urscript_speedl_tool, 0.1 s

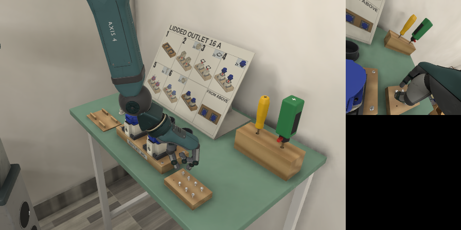R 31 554 616, 0 100 0, 100 0 -7, 6, tips 15 31 124, 16 62 126, 6 44 75. Base. Camera 608, 0 54 84, 100 -1 0

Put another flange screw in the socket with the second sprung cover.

speedl(in_tool([0.000, 0.000, 0.000, 0.00, 0.00, 0.00]), a=5)
rq_move(237)
set_thumb([0.000, 0.000, 0.000])
set_index([0.000, 0.000, 0.000])
set_middle([0.000, 0.000, 0.000])
set_base([0.000, 0.000, 0.00])
